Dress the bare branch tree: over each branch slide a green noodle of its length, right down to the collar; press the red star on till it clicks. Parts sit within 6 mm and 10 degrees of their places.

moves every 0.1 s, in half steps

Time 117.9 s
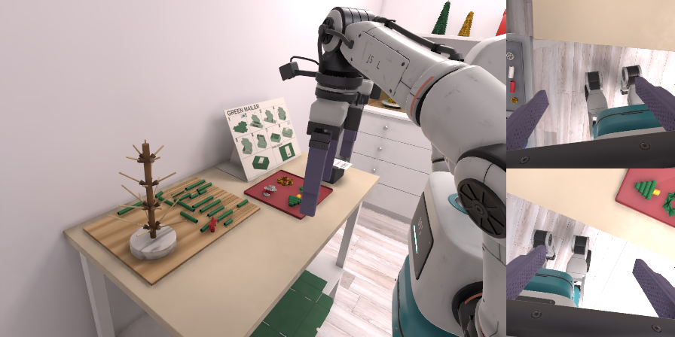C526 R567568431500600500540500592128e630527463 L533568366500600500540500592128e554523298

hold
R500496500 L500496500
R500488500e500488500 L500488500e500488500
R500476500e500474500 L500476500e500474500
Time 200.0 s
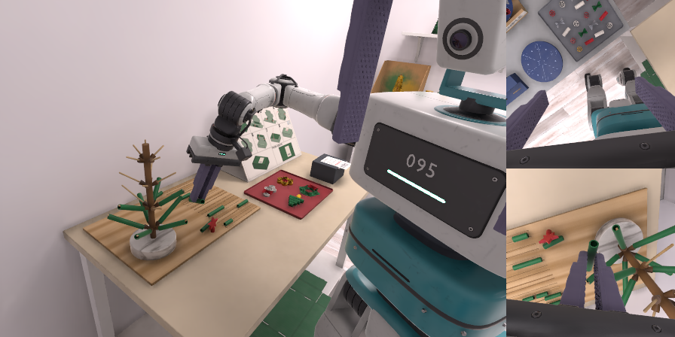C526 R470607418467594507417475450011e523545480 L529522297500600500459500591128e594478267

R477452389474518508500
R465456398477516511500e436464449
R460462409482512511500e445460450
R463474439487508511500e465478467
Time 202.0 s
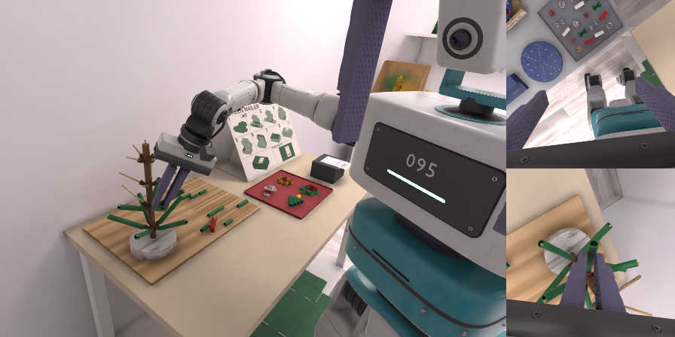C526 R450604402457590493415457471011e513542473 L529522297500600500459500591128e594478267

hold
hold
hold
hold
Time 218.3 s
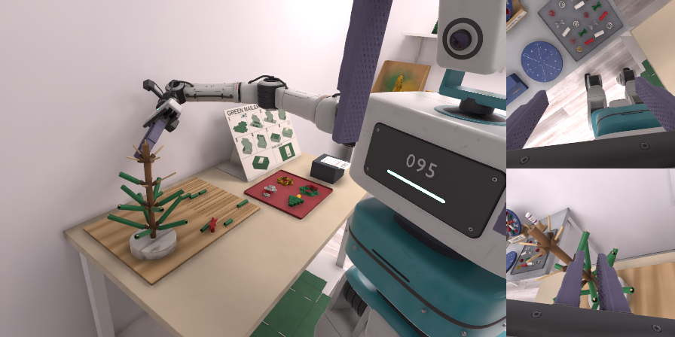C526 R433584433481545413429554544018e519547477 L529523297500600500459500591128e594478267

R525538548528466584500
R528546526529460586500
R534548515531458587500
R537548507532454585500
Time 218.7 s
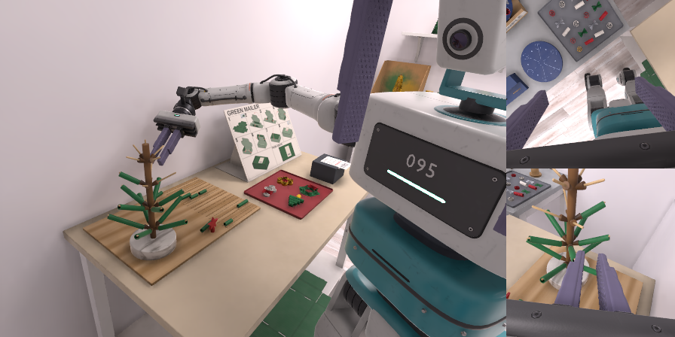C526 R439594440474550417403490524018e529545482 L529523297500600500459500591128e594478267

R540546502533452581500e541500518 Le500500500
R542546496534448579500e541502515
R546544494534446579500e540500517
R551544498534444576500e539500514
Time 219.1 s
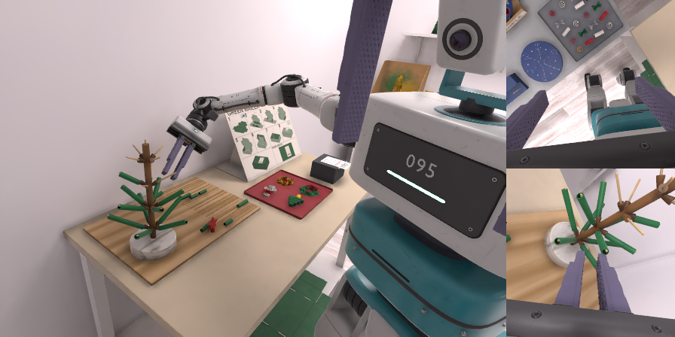C526 R448604440474555421427435479018e538545486 L529523297500600500459500591128e594478267

R551540498532442575500e541504512
R553540499533440574500e537508510 Le499502502
R553542502532438572500
R552542506530436571500
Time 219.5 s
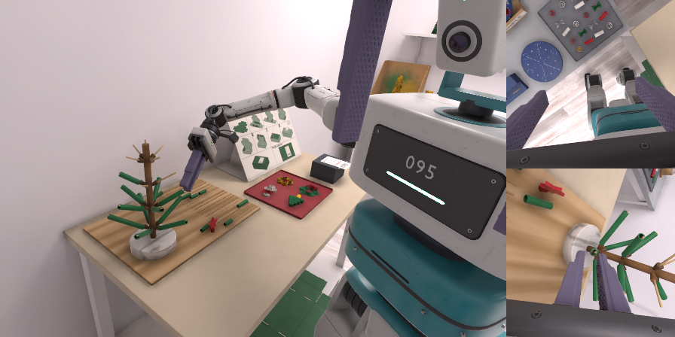C526 R460613440476561424489421440018e547546488 L529522297500600500459500591128e593478267

R555546510531436570500
R553548512531436570500e542518503
R549550514530434571500
R544554515529436568500
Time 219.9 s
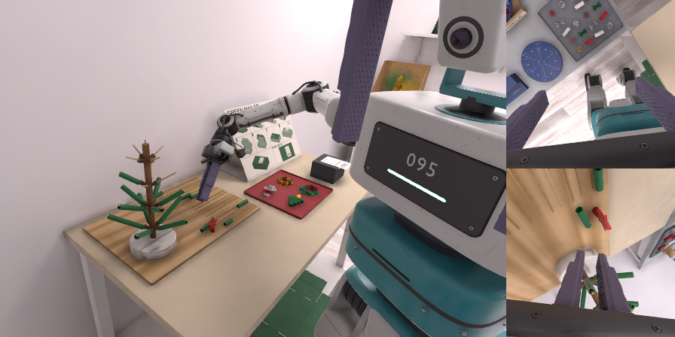C526 R471623442478566429557450435018e556550489 L529522297500600500459500591128e594477267

R539558514528442560500
R525548506520458544500
R511534498513476527500
R504518498506488512500
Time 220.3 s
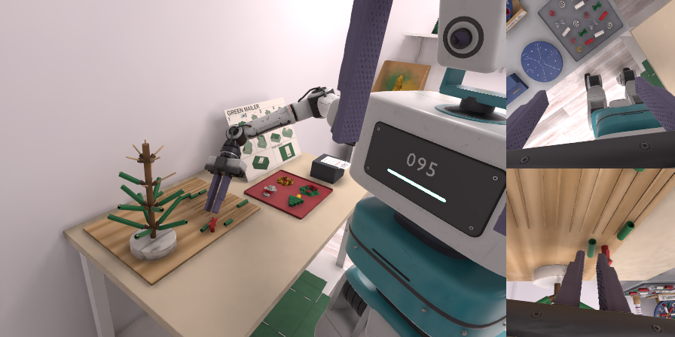C526 R477634443477570432587484454018e560553489 L529523297500600500459500591128e594477267

R500506500502496504500
hold
R500500500
R501502498
R499508492
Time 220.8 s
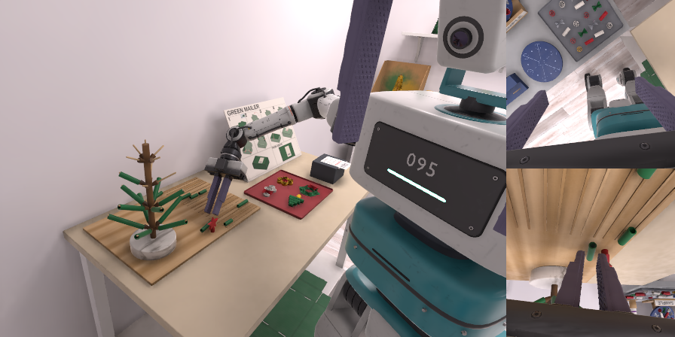C526 R477635443477570433588487455018e560553489 L529523297500600500459500591128e594477267

R495516484
R492520480e488508499
R494520481e488508499
R495514486e488506499
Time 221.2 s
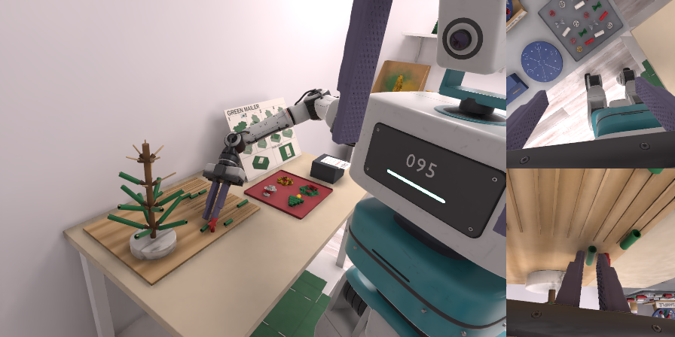C526 R476639439477570433588486455018e557555488 L529523297500600500459500591128e594478267

R499508492
R500504497500502500500
hold
R500500500
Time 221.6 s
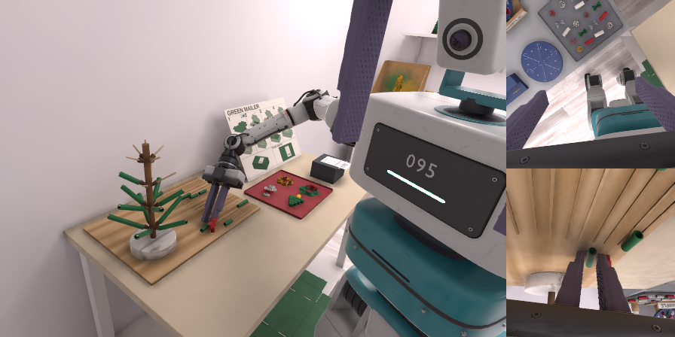C526 R476640438476570433588486455018e557555488 L529522297500600500459500591128e594478267

R500500500501500498482
hold
hold
hold
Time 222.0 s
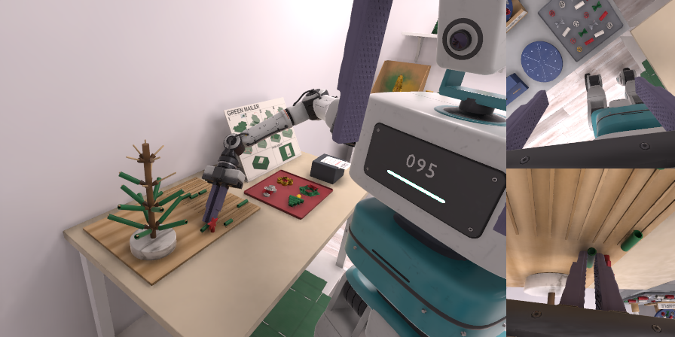C526 R476640438477571433588486455012e556555488 L529523297500600500459500591128e594478267

hold
hold
R501494506
R503484512
R501460526502496504500
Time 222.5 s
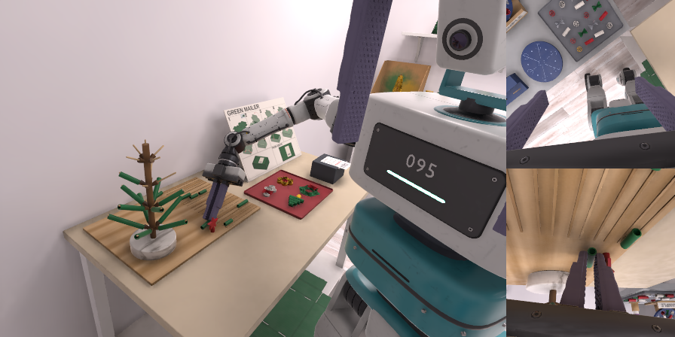C526 R476637440477571433588486455011e557554489 L529523297500600500459500591128e594478267

R496436532507492507500
R481418523514486515500
R461406509521478522500e502486501
R448402497524470528500e480490500
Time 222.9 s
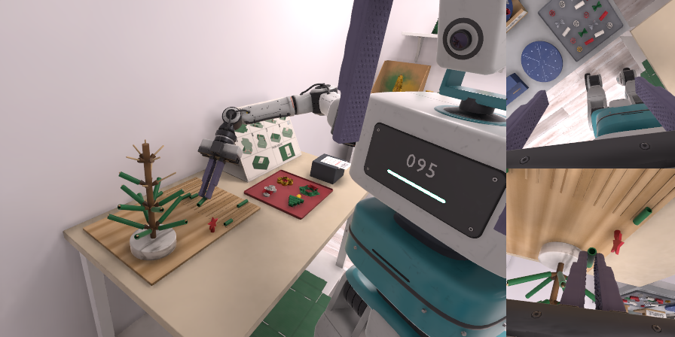C526 R470618444475575439594504466011e561551489 L529522297500600500459500591128e594478267

R440406491528466530500e466490500
R437410489530464530500e452492498
R434410489532462531500
R430412491534460532500
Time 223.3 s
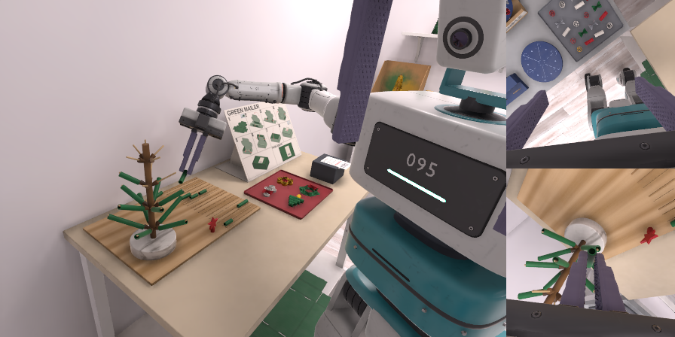C526 R456598442473583451595530498011e550549488 L529522297500600500459500591128e594477267

R428418490533460529500
R429422488531462525500
R433430486529468521500
R450452484524478515500
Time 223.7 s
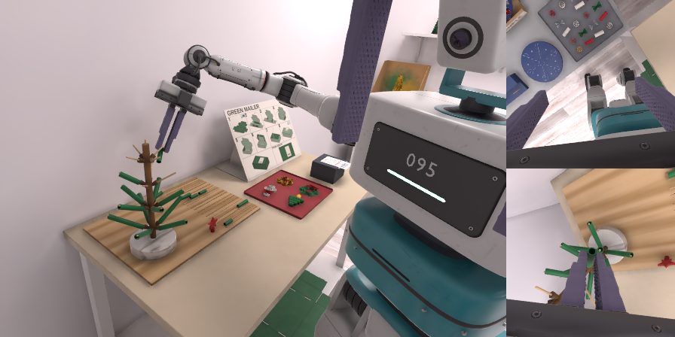C526 R441582440470588463585543531011e533545484 L529523297500600500459500591128e594477267

R472476484514488508500
R487492491506494505500
R497498498500498503500
R500500500
